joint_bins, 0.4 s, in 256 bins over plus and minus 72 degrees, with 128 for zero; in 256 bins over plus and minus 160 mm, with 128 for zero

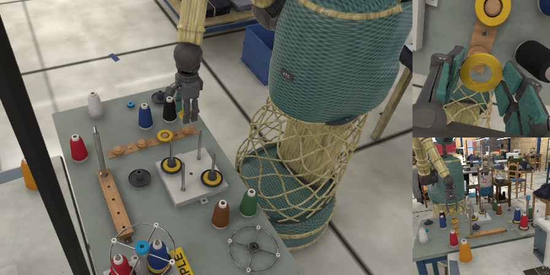R joints 152 6 17 131 -31 -26 54, 542 -123 93, 0 0 -100, -23 -97 0, 52. Torso joints 532. Base. Camera 1146 662 980, -47 -52 -71, -78 62 6

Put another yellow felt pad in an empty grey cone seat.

141 142 118 131 125 117 121 118 128 128 128 128
